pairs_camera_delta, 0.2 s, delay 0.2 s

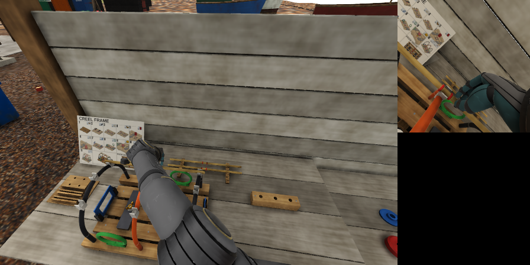R -165 134 676, -1 76 65, 16 -64 75, 4, tips 13 31 105, 20 47 106, 5 48 106. Base. Camera 817, 0 -76 -65

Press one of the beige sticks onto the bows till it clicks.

position x=+0 y=+11 z=+9 rotation rx=+0.1 ry=+0.3 rz=-0.3 grip=-4 thumb thumb_x=+0 thumb_y=+11 thumb_z=-3 index index_x=-1 index_y=-8 index_z=-2 middle middle_x=+0 middle_y=-7 middle_z=-2 | base forward=+0 left=+0 turn_left=+0.0
